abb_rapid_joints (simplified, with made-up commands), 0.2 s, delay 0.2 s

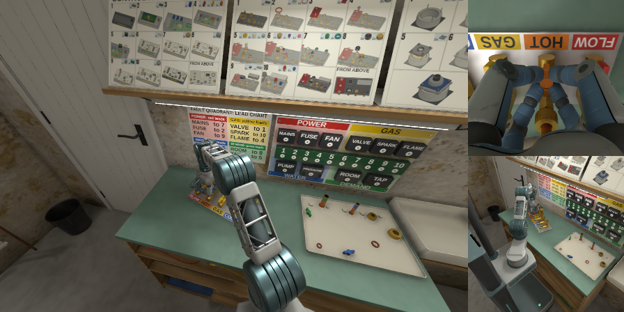R joints -44 6 43 73 0 63 13, 554 412 69, 0 0 -100, 91 42 0, 12, tips 0 -15 156, 16 0 157, 0 16 157, -15 0 158. Torso joints 549. Base. Camera 25 180 735, 78 15 -61, 19 -98 0
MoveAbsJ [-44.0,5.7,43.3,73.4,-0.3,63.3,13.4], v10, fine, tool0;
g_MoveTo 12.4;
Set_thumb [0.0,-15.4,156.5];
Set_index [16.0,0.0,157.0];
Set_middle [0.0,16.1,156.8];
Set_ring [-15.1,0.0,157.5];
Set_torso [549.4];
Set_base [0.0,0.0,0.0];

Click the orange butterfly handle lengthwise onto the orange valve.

MoveAbsJ [-43.9,5.7,43.9,74.0,-0.3,62.0,13.4], v20, fine, tool0;
g_MoveTo 0.3;
Set_thumb [0.0,-3.1,149.8];
Set_index [-4.7,0.0,145.1];
Set_middle [0.0,-4.1,145.0];
Set_ring [7.4,0.0,143.9];
